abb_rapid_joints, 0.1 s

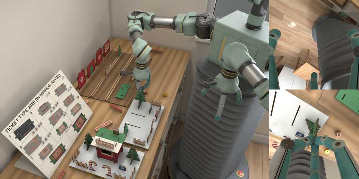R joints 72 68 -80 128 -135 109 -4, 366 -323 146, -1 -1 -100, -87 -49 1, 0, tips 0 -9 145, 5 5 144, -4 5 144. L joints 99 27 -74 134 -112 122 -22, 310 89 317, 0 0 -100, 0 -100 0, 142, tips 0 82 147, 71 -41 147, -71 -41 147. Torso joints 397. Base. Camera 1051 421 1053, -48 -56 -67, -76 65 0
T_ROB_R: MoveAbsJ [71.5,67.9,-79.7,128.3,-134.7,108.8,-4.2], vmax, fine, tool0;
T_ROB_R: g_MoveTo 0.0;
T_ROB_R: Set_thumb [0.0,-8.8,144.9];
T_ROB_R: Set_index [5.4,4.6,144.0];
T_ROB_R: Set_middle [-4.2,4.7,143.8];
T_ROB_L: MoveAbsJ [99.1,26.9,-73.9,134.5,-112.0,122.0,-21.9], vmax, fine, tool0;
T_ROB_L: g_MoveTo 142.1;
T_ROB_L: Set_thumb [0.0,82.0,146.6];
T_ROB_L: Set_index [71.1,-41.0,146.5];
T_ROB_L: Set_middle [-71.1,-41.0,146.5];
Set_torso [397.4];
Set_base [0.0,0.0,0.0];

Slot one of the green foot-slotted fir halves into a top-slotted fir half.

T_ROB_R: MoveAbsJ [70.9,67.9,-79.9,128.0,-135.1,108.1,-4.0], vmax, fine, tool0;
T_ROB_R: g_MoveTo 40.4;
T_ROB_R: Set_thumb [0.0,21.2,121.5];
T_ROB_R: Set_index [-27.0,-16.0,109.4];
T_ROB_R: Set_middle [28.4,-17.0,108.6];
